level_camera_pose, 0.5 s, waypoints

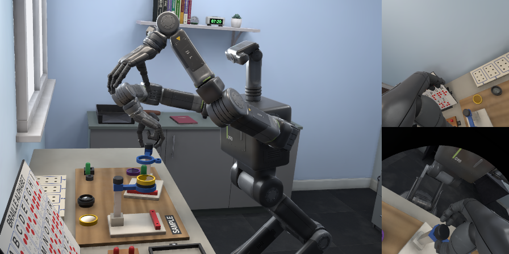R -126 489 1573, 0 100 0, 99 0 17, 36, tips 15 21 125, 24 72 126, 6 73 125, -10 40 66, -21 39 60. L -167 226 1274, 0 100 0, 91 0 42, 96, tips 15 12 123, 21 -106 124, 4 -106 125, -13 -107 122, -28 -104 102. Base. Camera 669, 2 25 97, 100 -7 0
R468622643500600500599500517036t500500500i500500500m500500500r500500500l500500500 L458556569500600500591500542096t500500500i500500500m500500500r500500500l500500500 B500500500

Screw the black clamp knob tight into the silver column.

R468622643500600500600500510024t500505500i500492500m500493500
